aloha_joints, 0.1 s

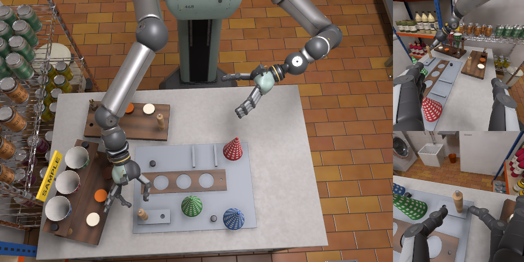R joints 109 -14 132 68 47 -17 -74, 840 -260 146, 73 23 -64, 30 -95 0, 41, tips 0 -30 145, 23 103 129, 0 29 146, -23 102 129. L joints 37 51 -16 124 -62 11 158, 512 84 260, 29 -90 -34, -96 -27 -9, 126, tips 0 76 145, 23 -74 147, 0 -74 147, -23 -74 147. Torso joints 710. Base. Camera 1059 -72 1255, -39 2 -92, 4 100 1
[0.642, 0.885, -0.277, 2.160, -1.081, 0.192, 2.757, 1.00, 0.000, 0.076, 0.145, 0.023, -0.074, 0.147, 0.000, -0.074, 0.147, -0.023, -0.074, 0.147, 1.908, -0.243, 2.300, 1.178, 0.826, -0.303, -1.285, 0.33, 0.000, -0.030, 0.145, 0.023, 0.103, 0.129, 0.000, 0.029, 0.146, -0.023, 0.102, 0.129, 0.710, 0.000, 0.000, 0.000]

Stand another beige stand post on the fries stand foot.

[0.642, 0.885, -0.278, 2.160, -1.082, 0.192, 2.757, 1.00, 0.000, 0.076, 0.145, 0.023, -0.074, 0.147, 0.000, -0.074, 0.147, -0.023, -0.074, 0.147, 1.896, -0.236, 2.301, 1.155, 0.818, -0.297, -1.277, 0.33, 0.000, -0.031, 0.144, 0.023, 0.103, 0.128, 0.000, 0.029, 0.146, -0.023, 0.102, 0.130, 0.710, 0.000, 0.000, 0.000]
